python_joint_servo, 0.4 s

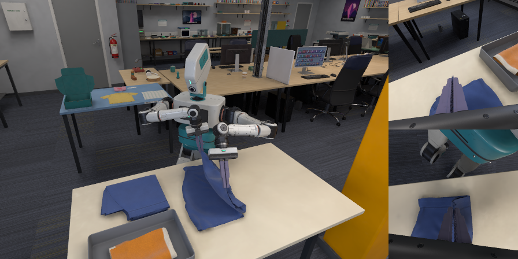R joints 95 -1 -76 100 -80 93 -107, 294 115 889, -7 16 -99, -50 85 17, 5. L joints 101 53 -86 100 -124 88 -108, 618 361 953, 61 33 -72, 48 -88 0, 3. Torso joints 216. Base. Camera 1399 533 1635, -82 -34 -46, -39 92 1
right.servo_j([1.666, -0.026, -1.323, 1.739, -1.395, 1.626, -1.874])
right.gripper.move(0.005)
left.servo_j([1.760, 0.932, -1.509, 1.741, -2.163, 1.543, -1.882])
left.gripper.move(0.003)
torso.move(0.216)
base.move(0.000, 0.000, 0.000)

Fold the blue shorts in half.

right.servo_j([1.667, -0.049, -1.323, 1.719, -1.395, 1.625, -1.895])
right.gripper.move(0.004)
left.servo_j([1.762, 0.977, -1.505, 1.769, -2.161, 1.553, -1.880])
left.gripper.move(0.000)
base.move(0.000, 0.000, -0.015)
